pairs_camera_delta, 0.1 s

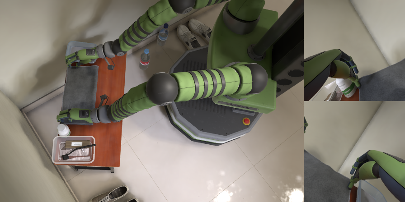R -373 -172 1448, -66 32 68, -74 -12 -66, 25, tips 15 21 147, 23 61 144, 6 61 144. L -383 84 1355, -66 29 69, 75 16 65, 25, tips 15 -21 147, 23 -61 143, 6 -61 144. Camera 1915, 12 -33 -94

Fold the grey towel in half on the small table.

R: position x=+14 y=-6 z=-20 grip=+1 thumb thumb_x=+0 thumb_y=+0 thumb_z=+0 index index_x=+0 index_y=+0 index_z=+0 middle middle_x=+0 middle_y=+0 middle_z=+0 | L: position x=+14 y=-6 z=-19 grip=-1 thumb thumb_x=+0 thumb_y=+0 thumb_z=+0 index index_x=+0 index_y=-1 index_z=+1 middle middle_x=+0 middle_y=+0 middle_z=+0
